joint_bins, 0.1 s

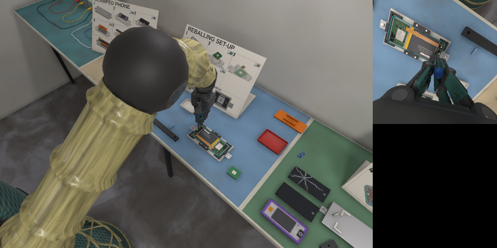R joints 141 20 4 99 -26 -45 18, 765 -348 98, -1 0 -100, 13 99 0, 8. Torso joints 546. Base. Camera 218 -550 856, 52 26 -81, 44 -90 -1

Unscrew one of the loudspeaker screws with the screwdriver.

128 130 130 128 125 128 122 13 128 128 128 128
